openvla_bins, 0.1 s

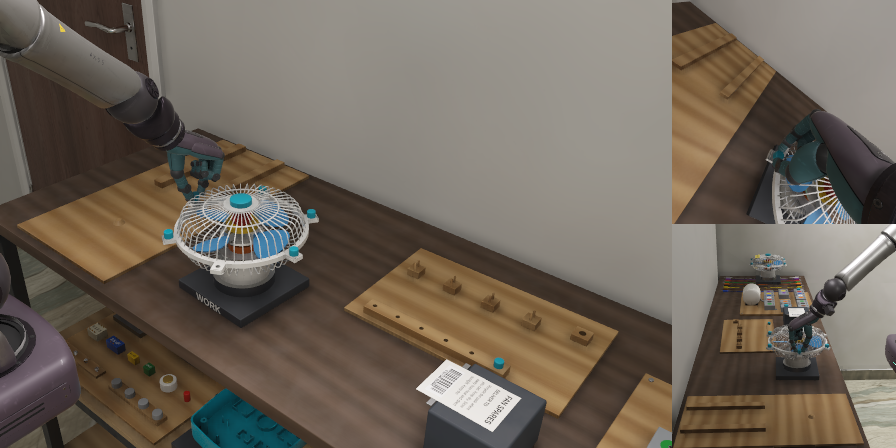R -242 -56 1246, -3 85 52, 66 -37 65, 2, tips 15 34 124, 16 58 125, 6 45 63, -10 43 56, -22 41 51. Base. Camera 751, 3 -86 -52

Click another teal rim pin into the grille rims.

128 128 128 128 128 128 0 127 124 129 127 133 129 128 128 128 128 128 128 128 128 128 128 128 128
